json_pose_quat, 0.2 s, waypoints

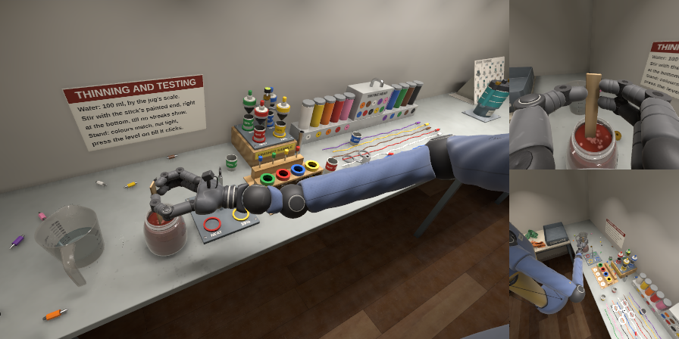R 746 22 219, 62 78 0, 78 -62 1, 16, tips 0 -22 159, 15 17 160, -15 17 160. Base. Camera 236 120 695, 60 -49 -63, -59 -80 7
{"arm": {"position": [0.746, 0.022, 0.219], "rotation": [0.306, -0.636, -0.310, -0.637], "gripper": 0.016, "thumb": [0.000, -0.022, 0.159], "index": [0.015, 0.017, 0.160], "middle": [-0.015, 0.017, 0.160]}, "base": [0.000, 0.000, 0.000]}

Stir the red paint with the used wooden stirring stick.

{"arm": {"position": [0.736, 0.031, 0.218], "rotation": [0.305, -0.637, -0.309, -0.637], "gripper": 0.001, "thumb": [0.000, -0.014, 0.155], "index": [0.015, 0.010, 0.157], "middle": [-0.015, 0.011, 0.158]}}
